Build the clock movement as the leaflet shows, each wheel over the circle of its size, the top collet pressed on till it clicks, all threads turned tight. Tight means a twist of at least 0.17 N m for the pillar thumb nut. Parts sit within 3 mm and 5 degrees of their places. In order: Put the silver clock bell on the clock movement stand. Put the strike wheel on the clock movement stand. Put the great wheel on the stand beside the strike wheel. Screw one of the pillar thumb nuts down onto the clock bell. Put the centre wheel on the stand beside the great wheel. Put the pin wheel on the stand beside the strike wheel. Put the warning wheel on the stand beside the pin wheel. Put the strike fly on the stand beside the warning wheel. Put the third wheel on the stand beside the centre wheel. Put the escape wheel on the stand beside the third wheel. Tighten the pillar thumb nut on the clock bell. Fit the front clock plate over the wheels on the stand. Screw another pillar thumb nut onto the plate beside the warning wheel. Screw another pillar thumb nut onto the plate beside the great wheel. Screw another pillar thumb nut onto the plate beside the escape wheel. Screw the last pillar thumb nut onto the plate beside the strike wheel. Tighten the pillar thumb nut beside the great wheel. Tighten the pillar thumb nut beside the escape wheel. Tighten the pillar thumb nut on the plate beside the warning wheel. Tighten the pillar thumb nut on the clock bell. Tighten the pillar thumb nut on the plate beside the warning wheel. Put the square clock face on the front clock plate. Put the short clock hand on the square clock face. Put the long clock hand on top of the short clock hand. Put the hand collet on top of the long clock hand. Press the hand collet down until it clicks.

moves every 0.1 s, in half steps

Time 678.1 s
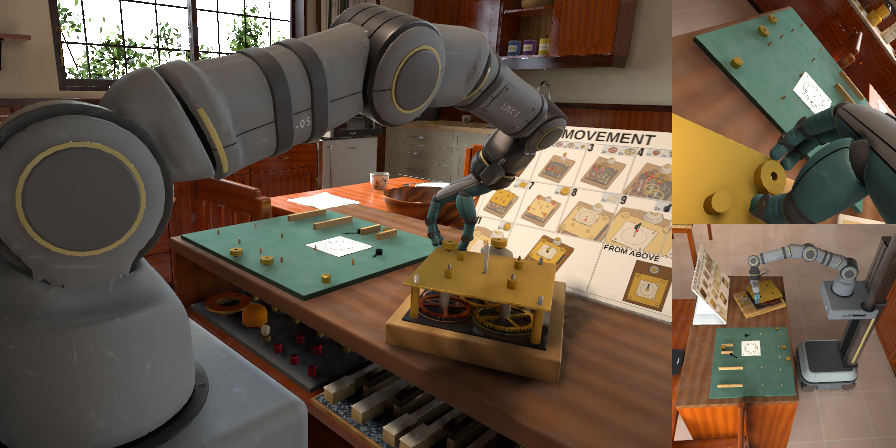C515 R546554433500600500433500574032t512517604i520561605m506561605e510492362

R500500500
Rt500502500i500499500m499499500
Rt500505500i500495500m499496500
R500498500500502500500
Rt500505500i500495500m500496500
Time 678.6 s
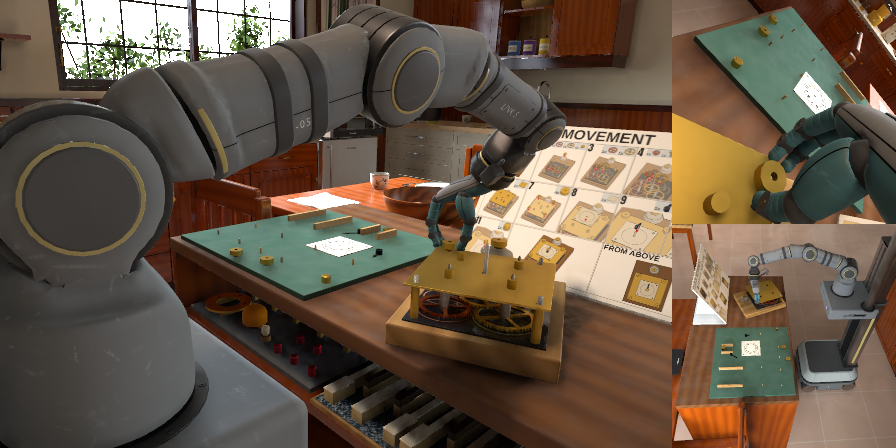C515 R546554433500600500433500574025t513520604i520557605m505559605e510492363

R500498498500504500500t500499500i500495500m500496500
R500498500500518500500t500499500i500495500m500496500
R500500500500540500500i500495500m500496500
R500500498500564500500i500501500m500496501
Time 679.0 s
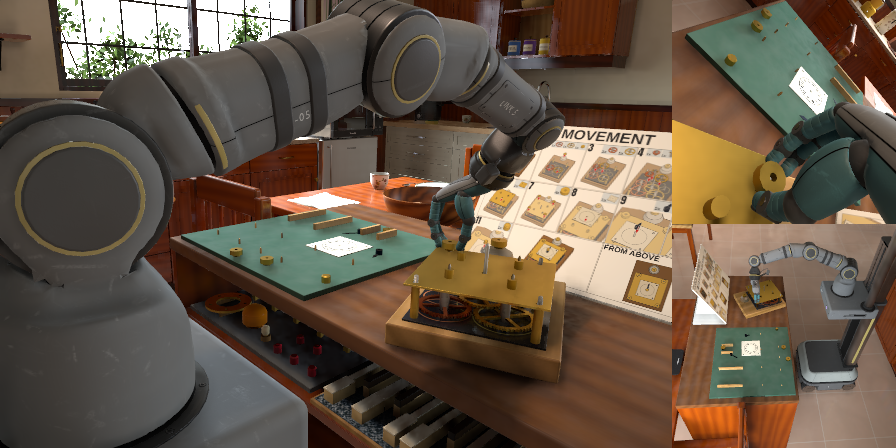C515 R546554433500600500439500579022t512519605i520553606m505554605e510489361

R503500496500584500500i500501500m500496501
R501498496500596500500m500495500
R500498498500602500500m500494500
R500498498500604500500t501504500i500498500m500498499
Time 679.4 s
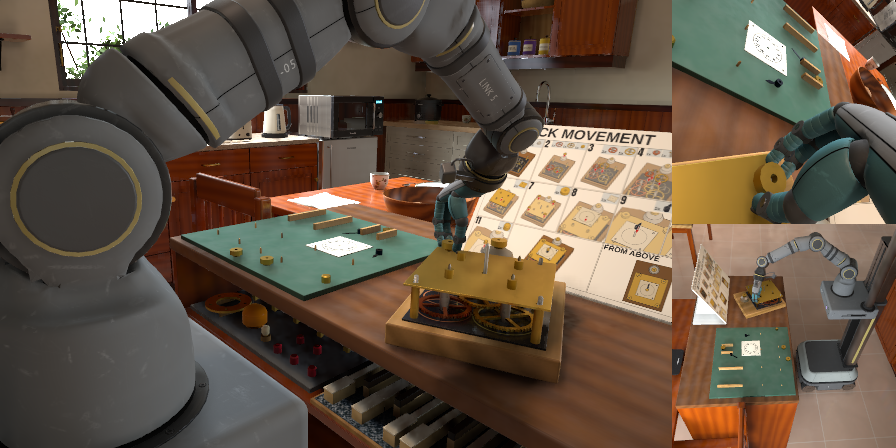C515 R546554433500600499482501598021t512519605i520554606m505551606e504475356

R501500496500604500500t502511498i499495499m500495498
R501500496500604500500t502517496i499492498m500492496
R500500498500604500500t502518495i499492497m500491495
R498500498498604498500t503517495i499491497m499489495
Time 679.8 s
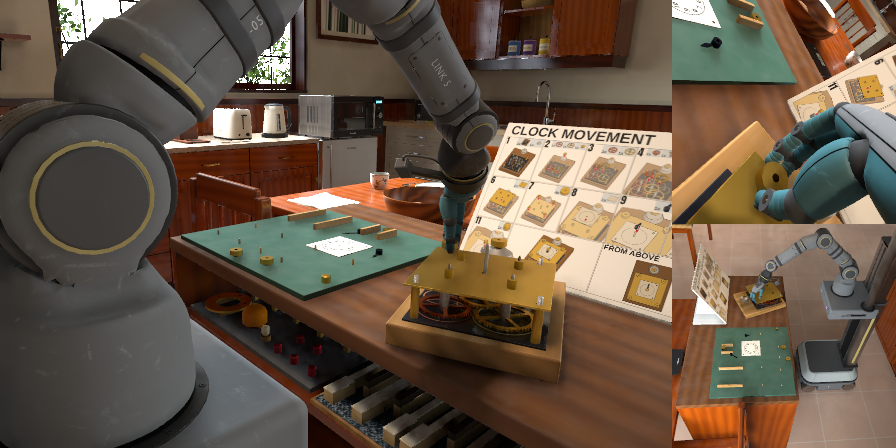C515 R546554433499600499539501592017t511522604i520552605m506551606e493466358

R498500498498604498500
R498500500498604498500
R498498500500604498500i498490497e356552609
R498498502500604498500
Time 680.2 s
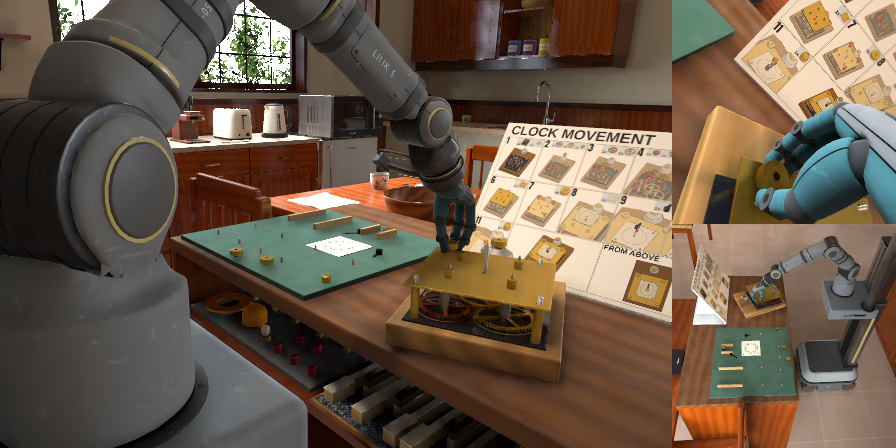C515 R546554432498600500582502557016t511523604i520552605m505550605e474468373

R498496502499604496500
R497494504499604496500
R497494506497604495500
R497496506498604498500
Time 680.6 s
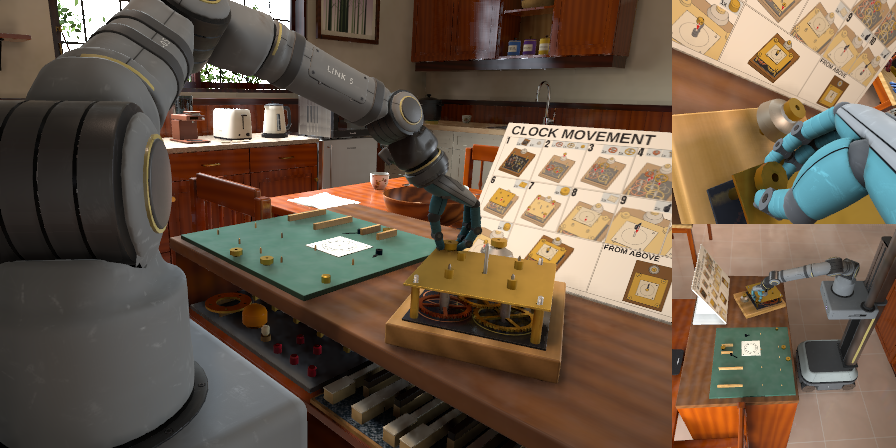C515 R546554432498600501600502504016t511522604i520552605m505550606e459483386

R497496506498604498500
R495498503498596498500
R495498503496584497500t506517495i499492497
R495498503496558499500
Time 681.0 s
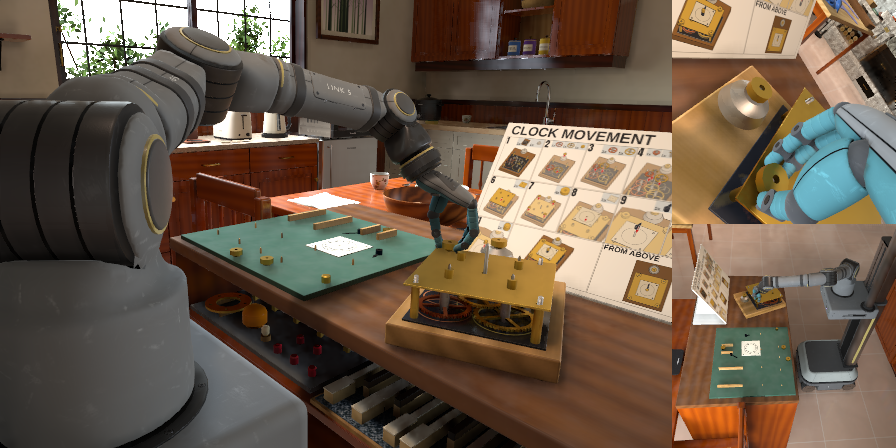C515 R546554432500600501588501452016t510522604i520551605m505550606e463496391

hold
hold
hold
hold
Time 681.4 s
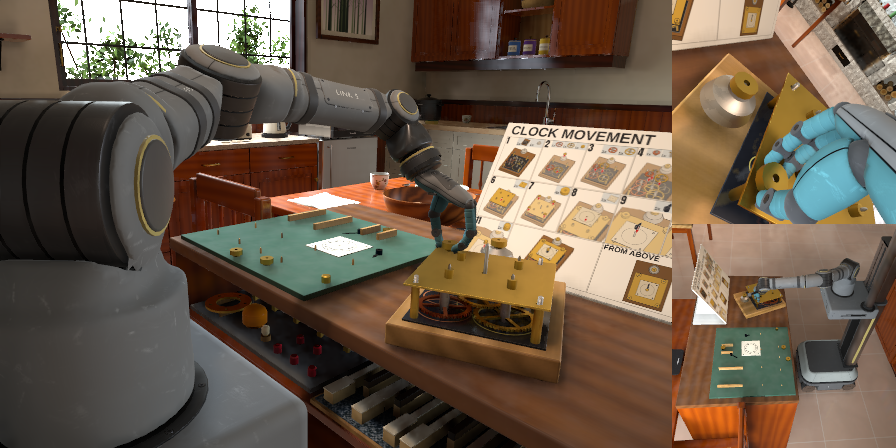C515 R546554432500600500580500440016t511523604i520552605m505550606e467499391

hold
R500500500500500500500
hold
hold
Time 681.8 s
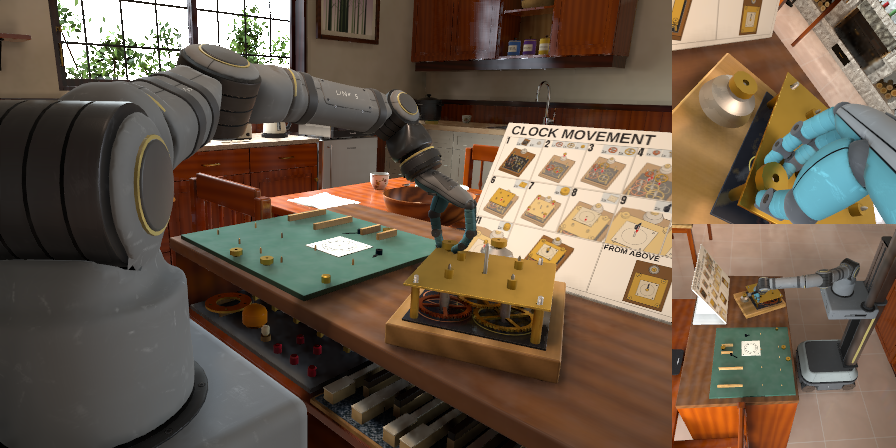C515 R546554432500600501579500439016t511522604i520552605m505550606e467499391

Rt506517496i498491497
R502500500500500500500
hold
hold
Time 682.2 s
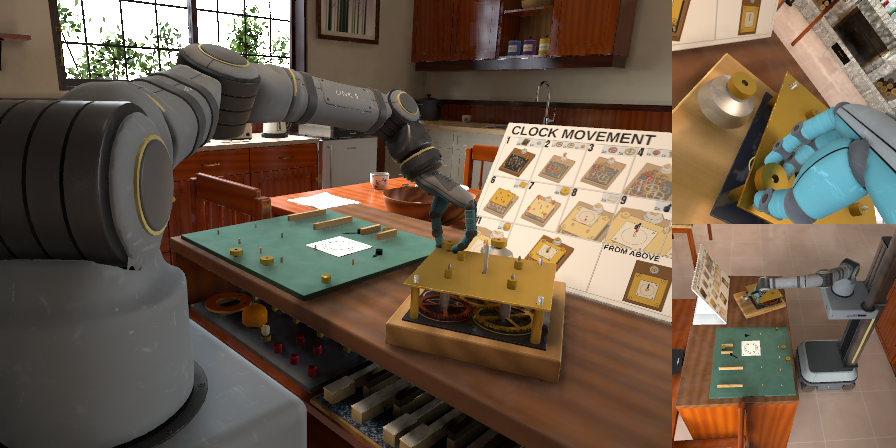C515 R546554432500600502579501439016t512521605i520551605m505549606e466499391

R500500500
Rt505515496i499493498m500493496
R499498504498498502500t502506499i500497499m500497499
R497496508498496502500t500499500i500501500m500501500
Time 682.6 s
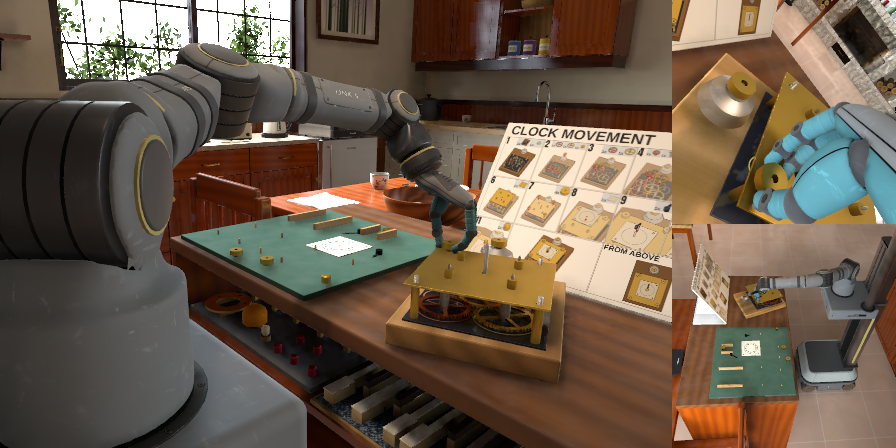C515 R546554431500600502579501439017t512521605i520551605m505550606e466498391

R497488508498490502500i500501500m500501500
R497480508498484502500t500498500i500502500m500501500
R497476504498462500500t500497500i500502500m500501499
R497478504498438500500t500495500i499505500m500504499
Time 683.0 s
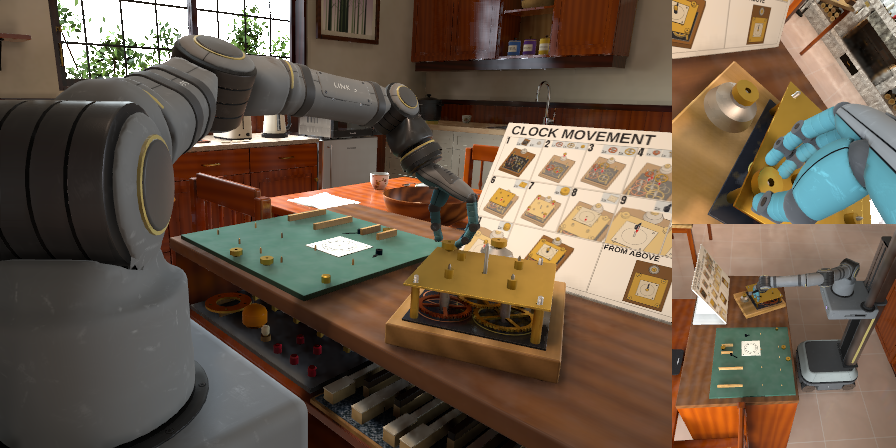C515 R546551432500600501585501448023t511519605i520554606m504554607e465496391

R498486502498406500500t501496500i500507500m500509498
R498494500498382500500t501499500m501509499
R501500496498366500500m501505500
R501502494500360500500
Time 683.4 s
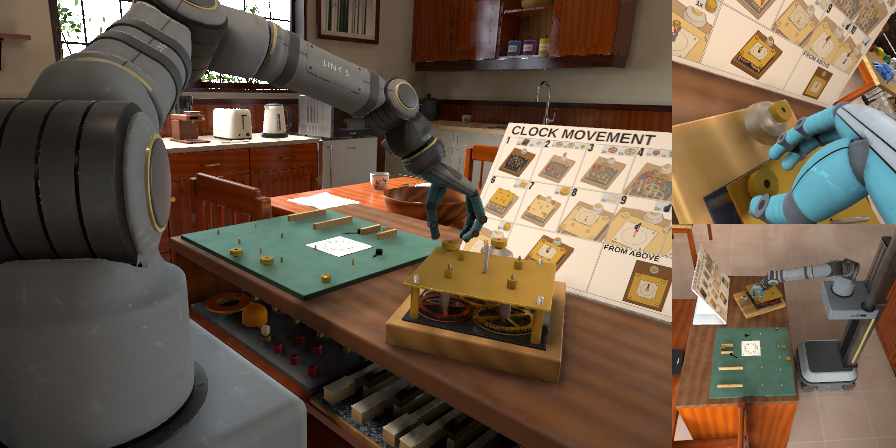C515 R546550433498600500600502507032t512517605i520561606m505562605e459483386

R501504496500362500500
R500500500502366498500m500499500
R500492502505370497500
R501486504505372497500
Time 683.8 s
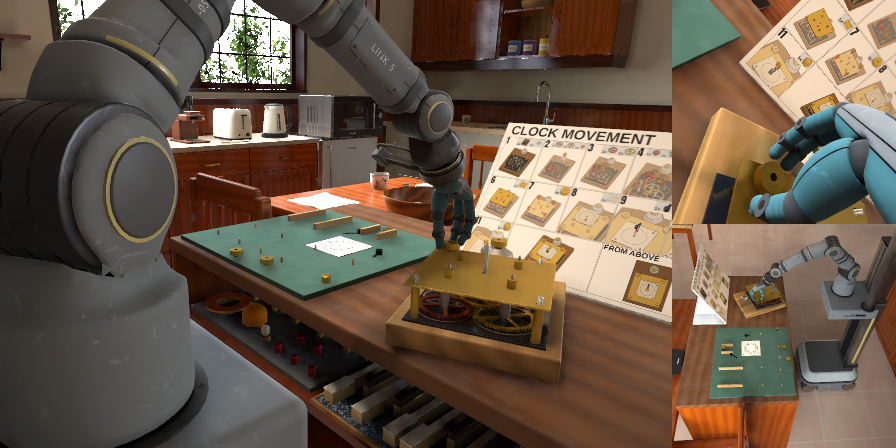C515 R545552432498600498576503565032t512517605i520561606m505561606e476466370

R504482503506372499500e632500407
R506484503506366501500
R506490503506362501500
R506494503506358503500
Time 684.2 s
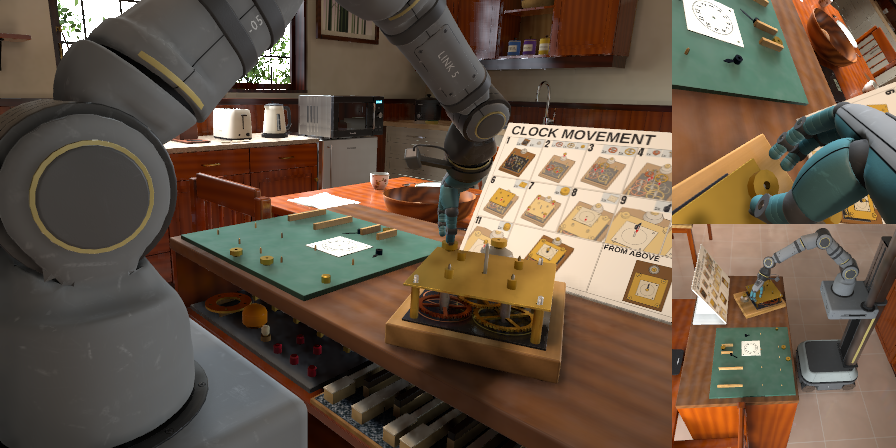C515 R545550433500600498505502600032t512517605i520561606m505561606e495467358

R506498499504362503500
R505504497502376502500
R505514495502400502500
R503522494500432502500
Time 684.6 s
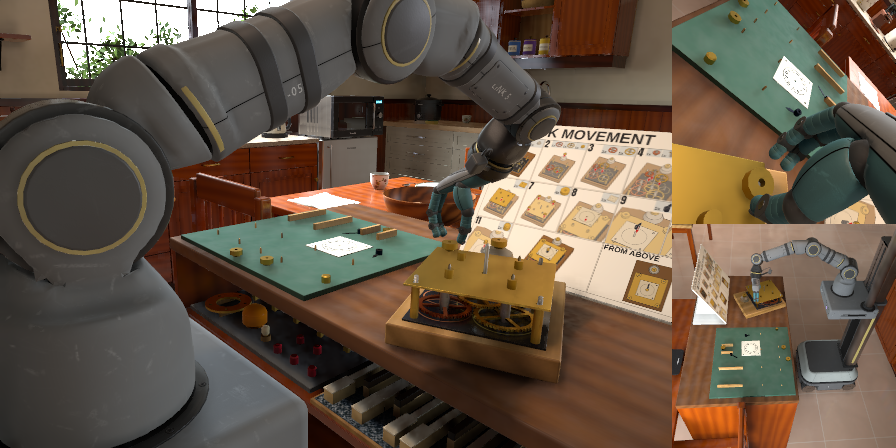C515 R546550433500600499447501585032t512517605i520561606m505561606e507484361

R501524494500460502500
R499518496
hold
hold
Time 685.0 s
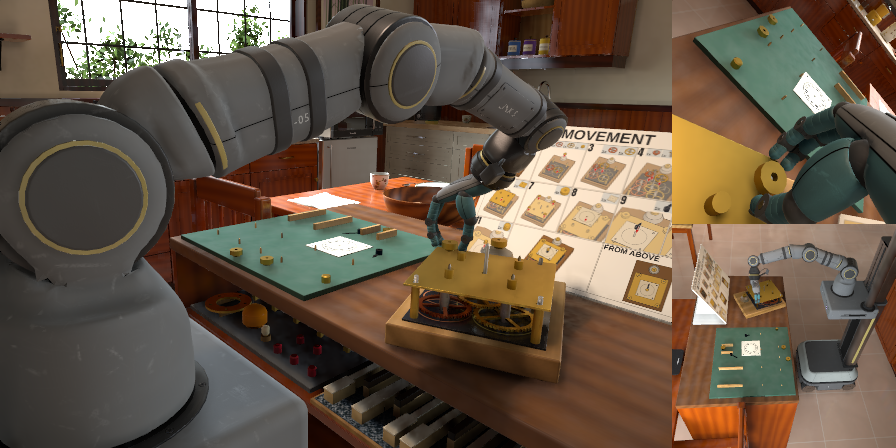C515 R546554433500600499433500574032t512517605i520561606m505561606e509492363

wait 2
Rt501506500i500495500m500495500
R502498500i500494500m500494500
R502498500500502500500t500506500i500494500
R502498500500506500500t500501500i500494500m500494500
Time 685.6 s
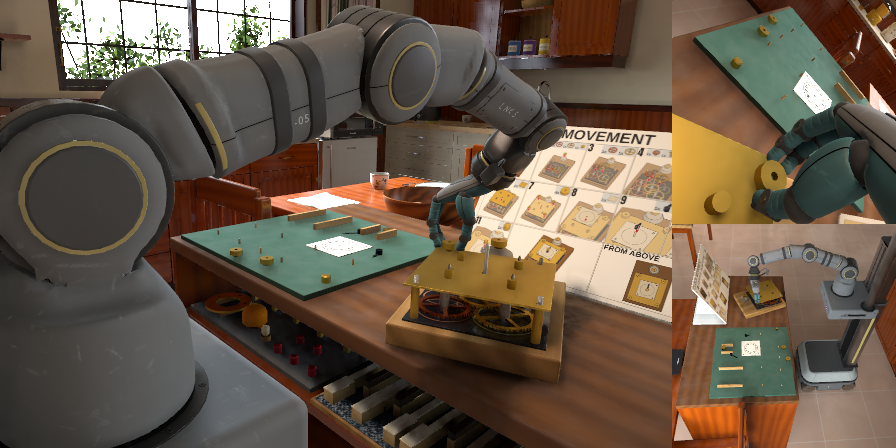C515 R546554433500600499433500574022t513521605i520556606m505556606e509492364

R500498500500522500500i500494500m500494500
R500498500500544500500i500494500m500494500
R500500500500568500500i499499499m500494499
R500500498500588500500t501506499i499497499m500498499
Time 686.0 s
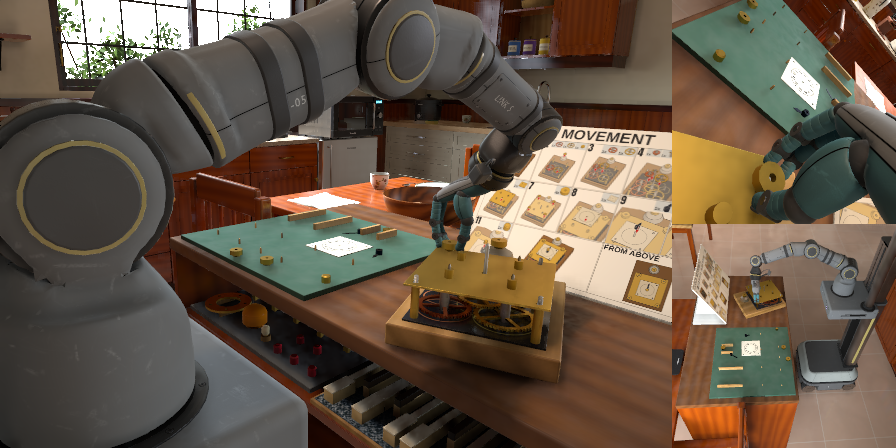C515 R546554433499600499448500585020t512519605i521552606m505551606e508485361

R500500498500598500500t502513497i499495498m500497498
R501498496500602500500t502516496i499493498m500496498
R500498498500604500500t502516496i499493498m500495498
R498498498500604500500t503517496i498492498m499494497
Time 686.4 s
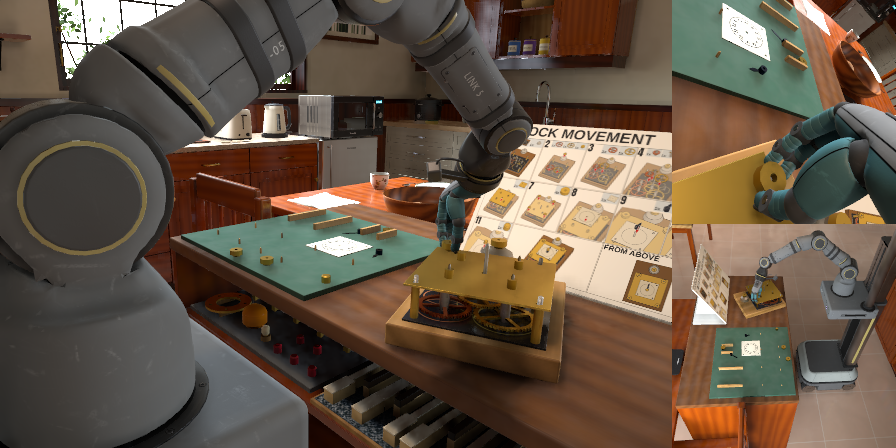C515 R546554433499600500499500600017t511521605i520551605m506551605e501472357

R498500500500604498500t504518495i498491497m499493496
R498500500500604498500t505518495m499492496
R498500500500604500500
R498500500500604500500
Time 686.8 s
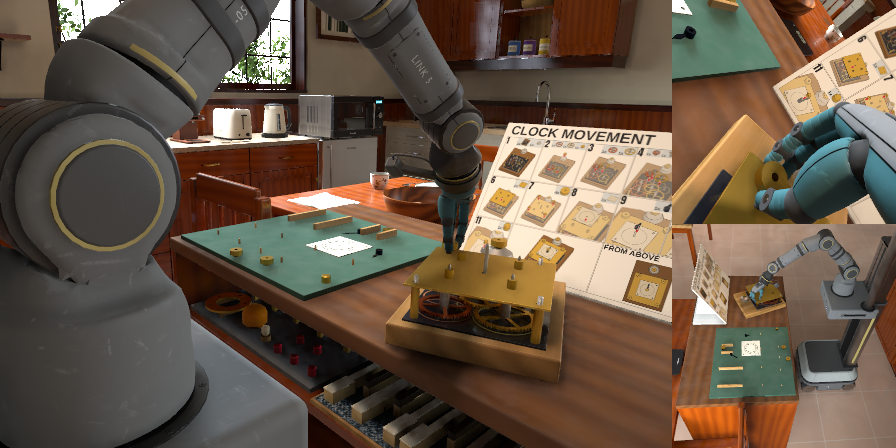C515 R546554432499600500554501584016t511522605i520551606m505551605e488465362

R498500502500604500500e358534608
R497498504498604498500
R497496506498604498500
R497494506499604496500
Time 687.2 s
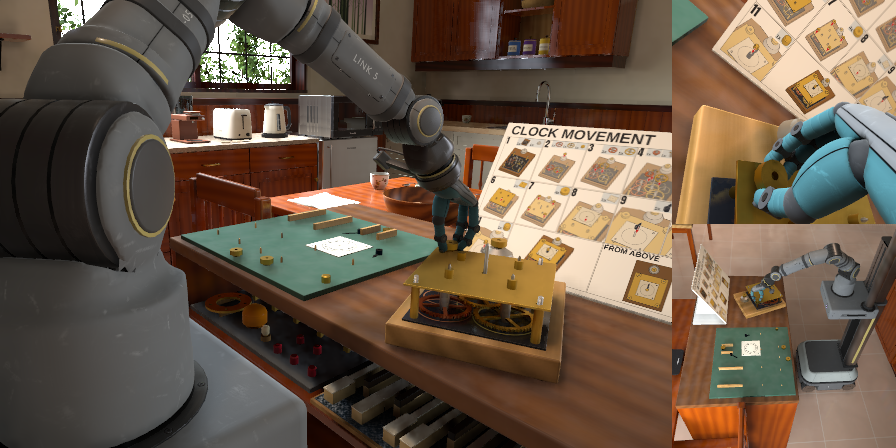C515 R546554432497600500591502542016t512522604i520552606m505550605e467472378

R497496508499604496500
R497496508499604496500
R497496508499604496500
R497496508498604498500
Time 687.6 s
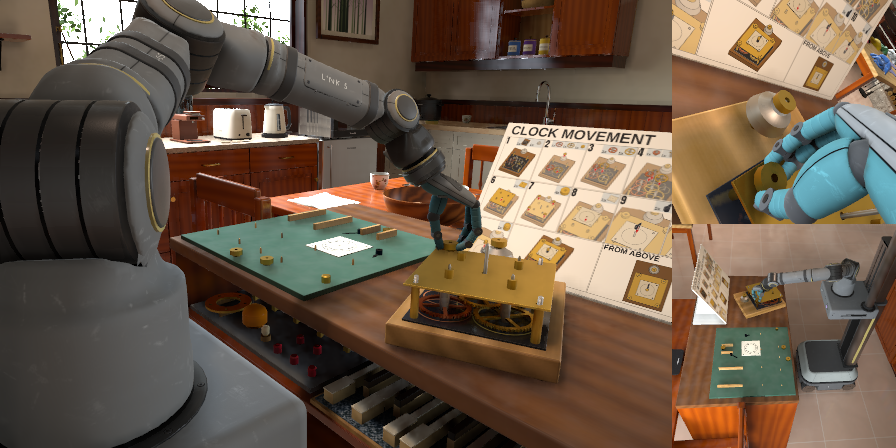C515 R546554432499600502599502487017t511522605i520551605m505550605e457488389

R499498508496594497500
R499498506496580497500
R499498506498552498500
R499498506498528500500t508518495
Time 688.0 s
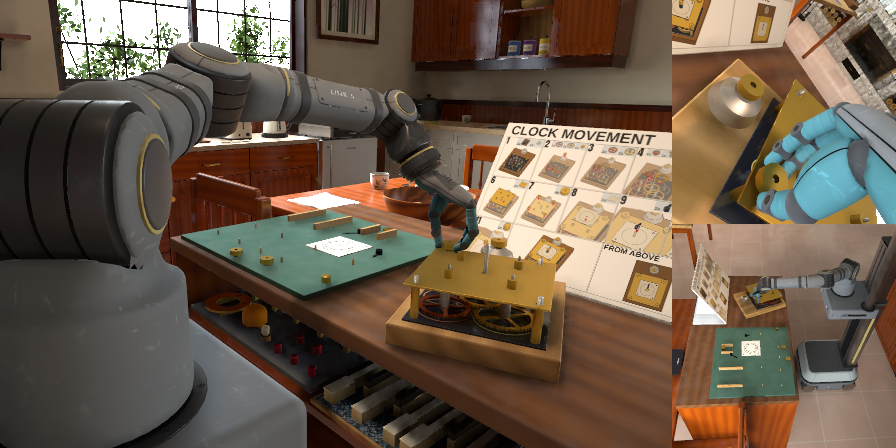C515 R546554432500600501583500444017t509522604i520551605m505551605e465499391

R499498506
hold
R499498506
hold
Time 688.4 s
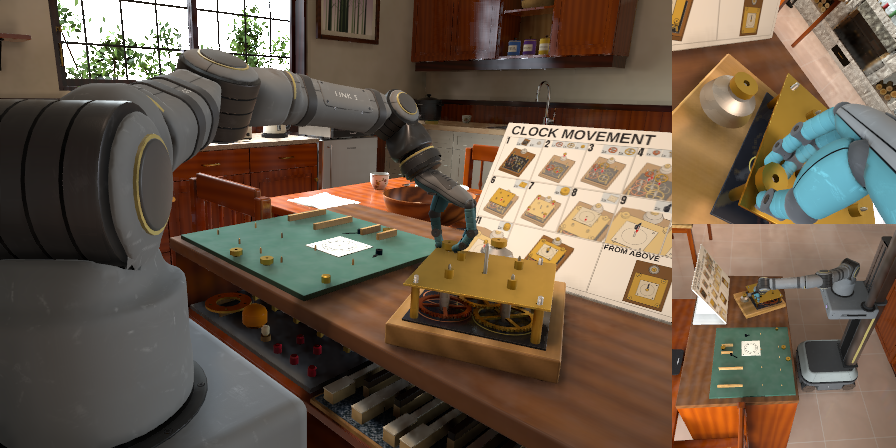C515 R546554432500600500580500440017t510522604i520551605m505551605e467500392

R502500500500500500500
hold
hold
hold
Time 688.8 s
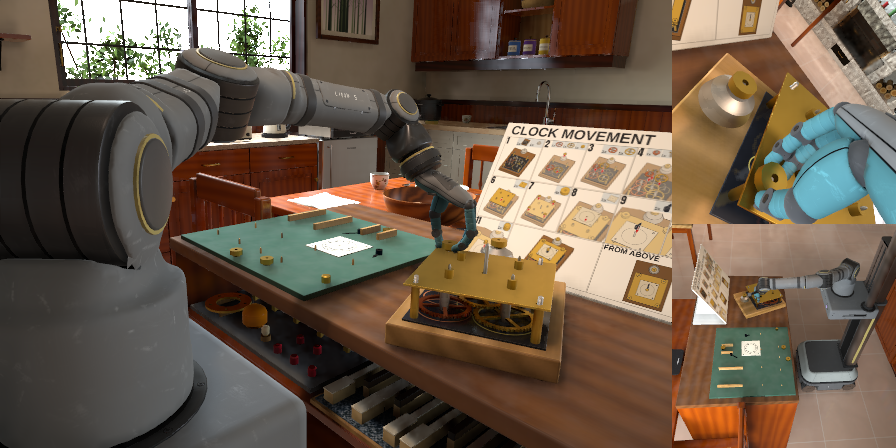C515 R546554432500600501579500439016t511522605i520551605m505550605e466500392

R501498506t506517495m500494497
R501496508500496500500t503508499i499496499m500497499
R501488510500492500500t500499500i500501500m500501500
R501480508500482500500t500499500
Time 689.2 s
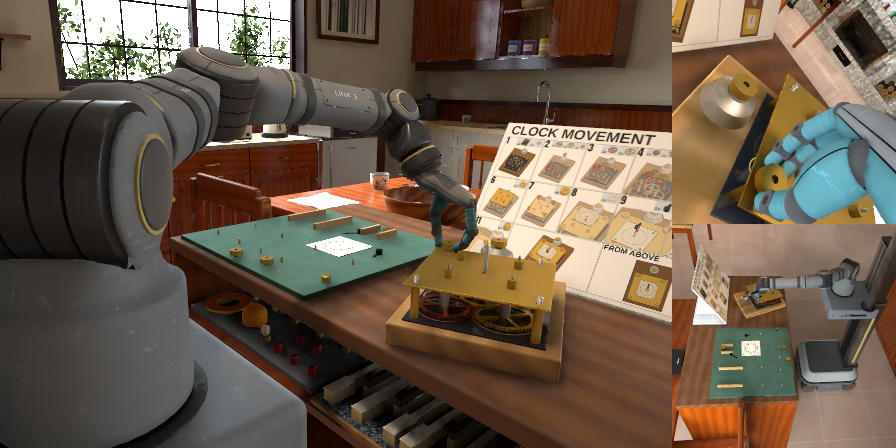C515 R546553432500600501580500440020t510520605i520552606m505552606e466499391

R499476508498460500500t501499500i500502500m500501500
R497478504498434500500t501498500i500502500m500501499
R498484502498404500500t500496500i500504500m500502499
R498492498500380500500t501495500i500508500m500508500
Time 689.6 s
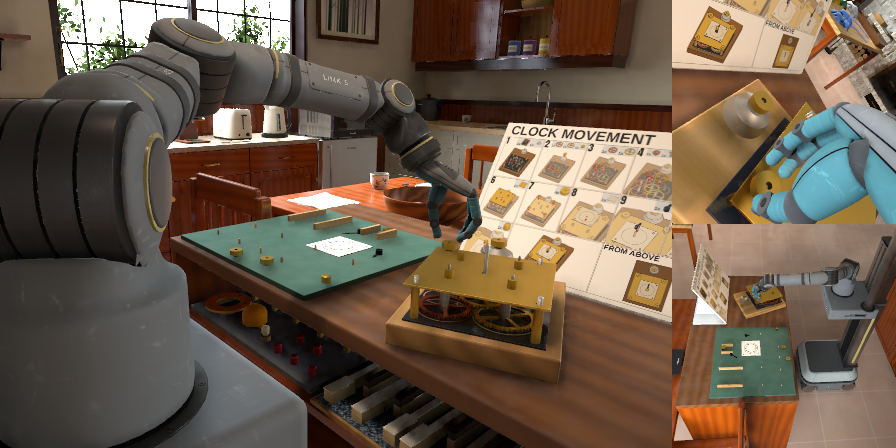C515 R546550433500600501596500473025t511518605i520555606m505555605e460492390

R501500496500366502500t501498500
R499504496500360500500
R499504496500362498500t501501500m501502500
R498498500503368496500
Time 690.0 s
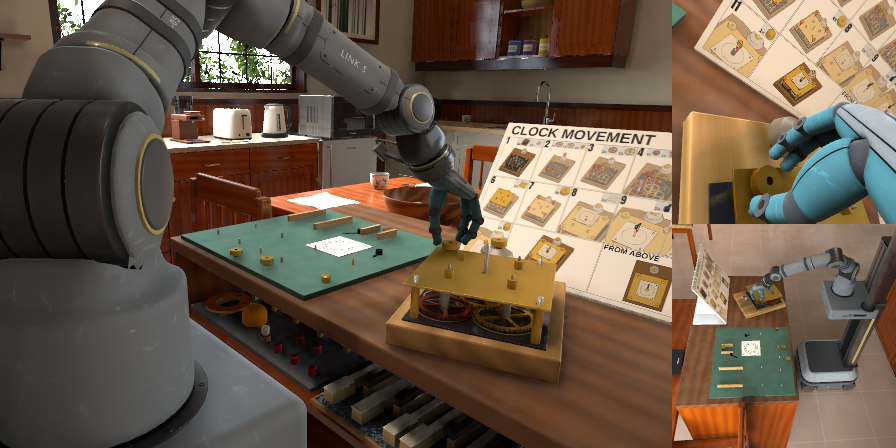C515 R546551432497600500593503537032t512517605i520561606m505561606e465472379

R500492502505370497500
R502486502505370497500e644470391
R506484503504368499500
R506484503506362499500
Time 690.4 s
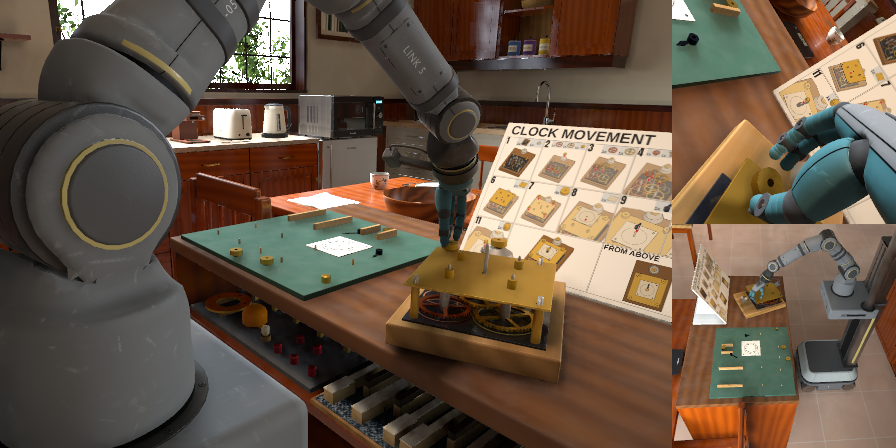C515 R545551433499600498538502592032t513517605i520561606m506561605e486464362

R506490503506358501500
R506494499506356503500
R506500497504364503500
R505508495502380502500
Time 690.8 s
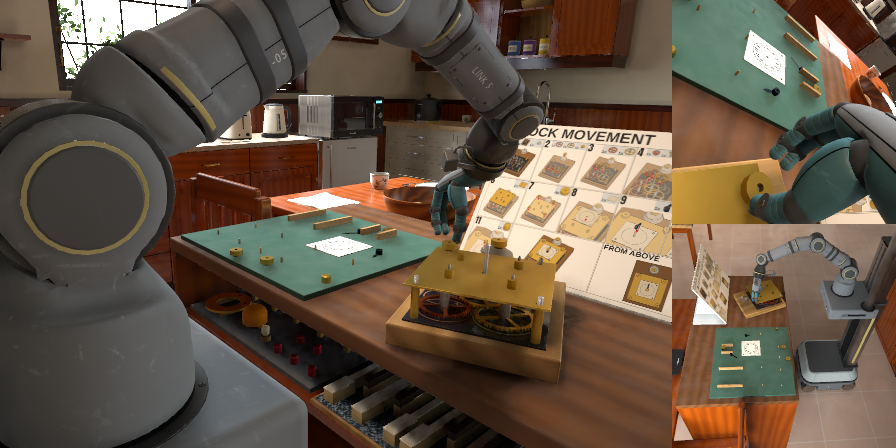C515 R545550434500600500472500596032t513517605i520561606m506561605e502475359

R503516492502406502500
R503524492500438502500
R501524494500466502500
hold
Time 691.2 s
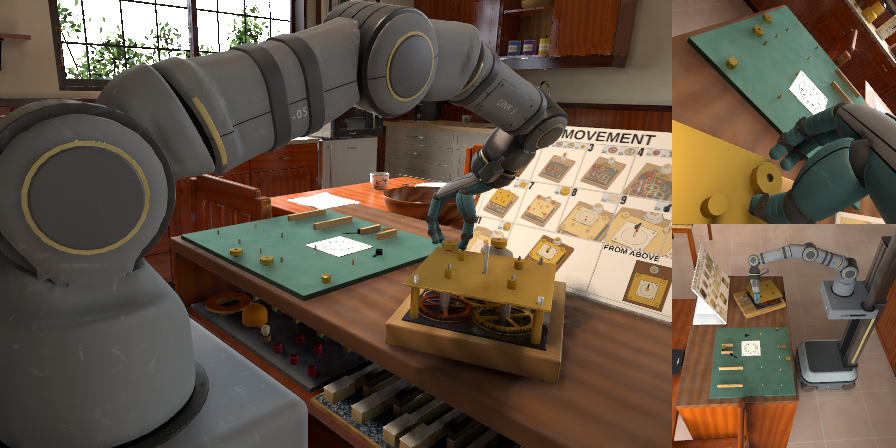C515 R546553433499600500434499575032t513517605i520561606m506561605e509491364

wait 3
R500500500500500500500
hold
Rt500504500i500496500m500497500
Rt500507500i500494500m500494500
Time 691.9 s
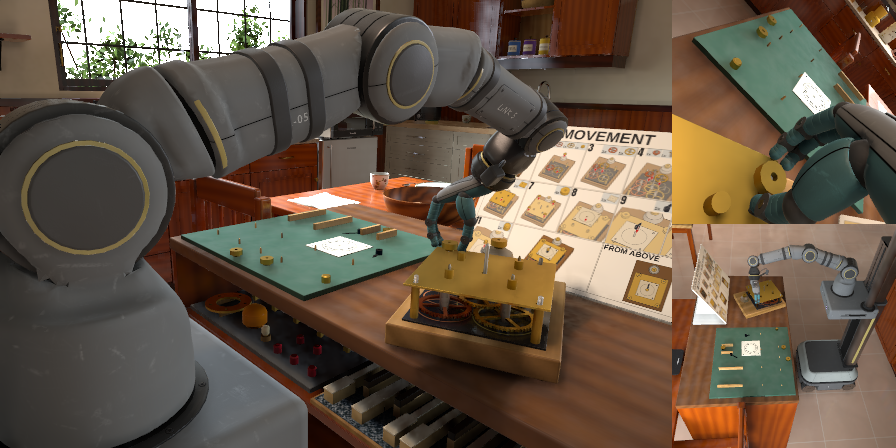C515 R546554433499600500433499574031t513518605i520561606m506561605e509492364

Ri500494500
R502498498500502500500t500501500i500493500m500494500
R500498500500506500500i500494500m500494500
R500498500500524500500i500493500m500494500
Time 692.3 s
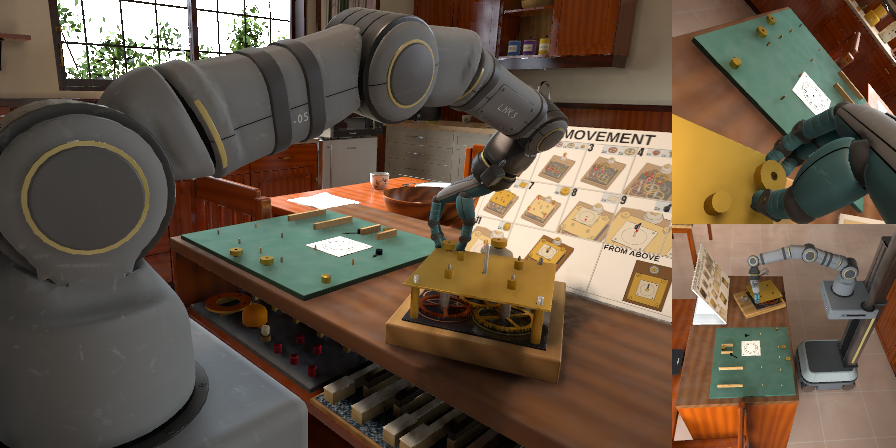C515 R546554433499600500434499575021t513520605i520554606m506554606e509492364

R500498500500544500500i500499499m500494499
R502500498500568500500t500506499i499496499m500498499
R502500498500586500500t501513497i499494498m499497498
R503500496500598500500t502518495i498491497m499495497
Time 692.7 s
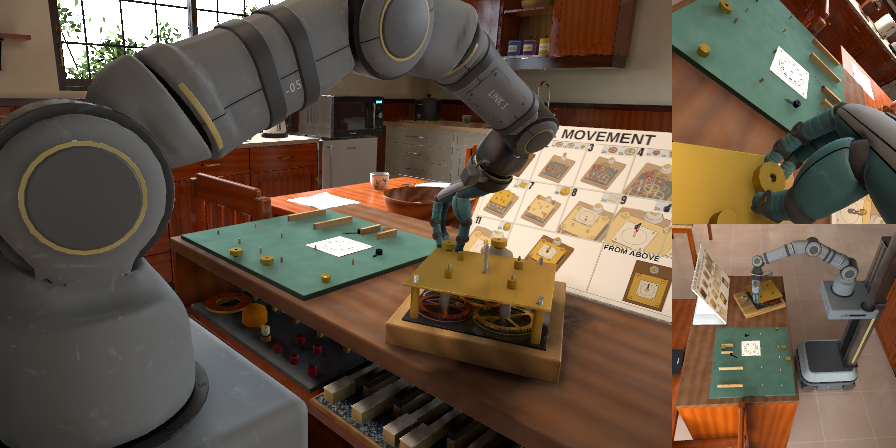C515 R546554433499600500453499588019t512520605i520552606m506551605e506481360

R501498496500602500500t503514496i499492497m499496498
R498498498500604500500t504515496i498492497
R498498498500604500500t505516496i498491497m500495498e426440512
R498498500498604500500t506517495i498490497
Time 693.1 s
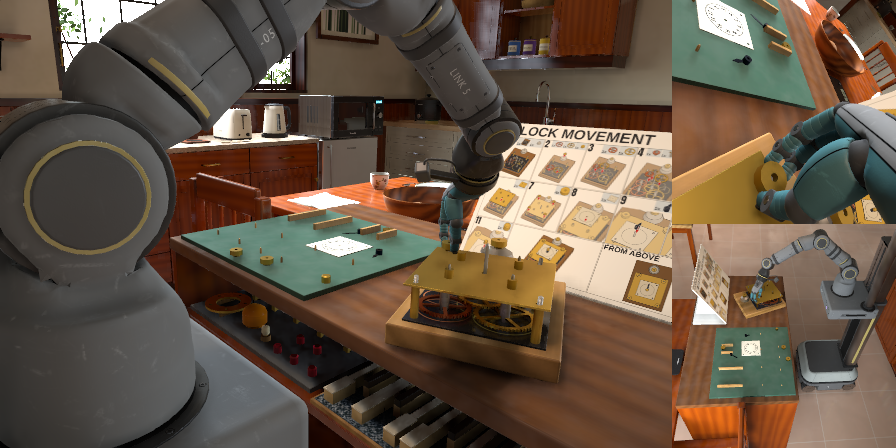C515 R546554433499600501514500599016t510522604i520551606m505550604e497469358

R498500500498604500500t506518495i498489497m500494498
R498500500498604500500
R498500500500604498500
R498500502500604498500
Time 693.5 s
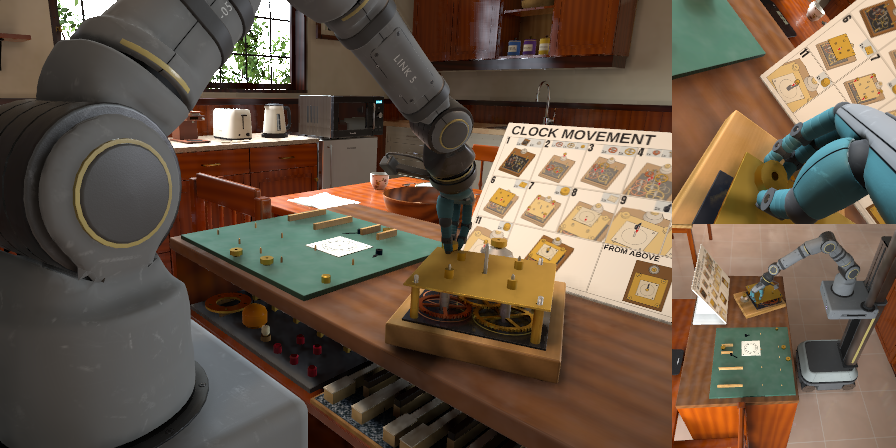C515 R546554432498600500565501576015t510523604i520552606m505550605e482465367

R498500502500604498500
R497498504498604498500
R497496506499604496500
R497494506497604495500
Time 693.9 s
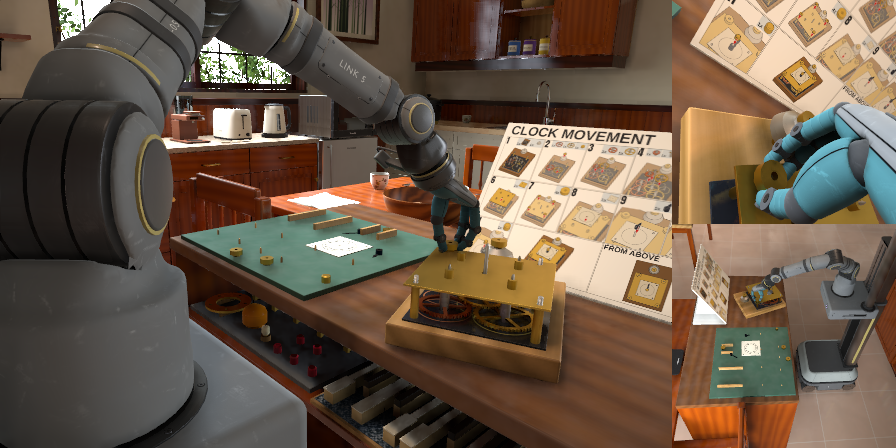C515 R546554432498600501594501535016t511523604i520552606m505549605e462476382

R497496508499604496500
R497496508498604498500t507518495i498488496
R497498506498602498500
R497498506496592497500
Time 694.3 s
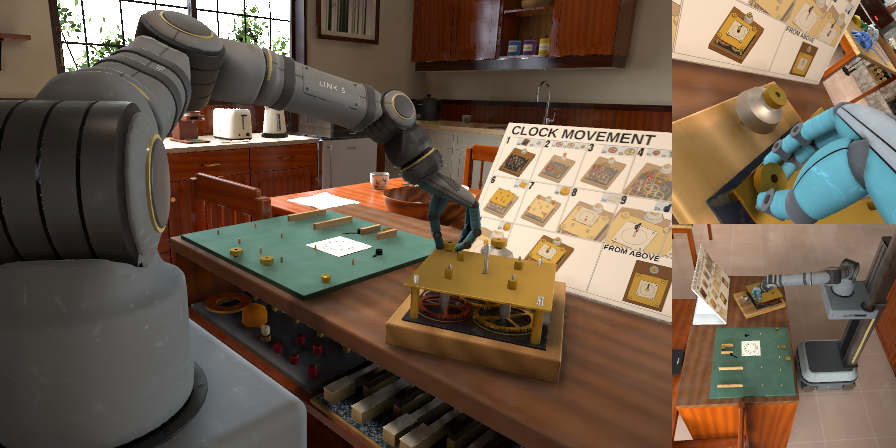C515 R546554432500600502596501473016t509522604i520551606m505550605e458492390

R497498506496578497500
R497498506498554500500t509518495
hold
hold
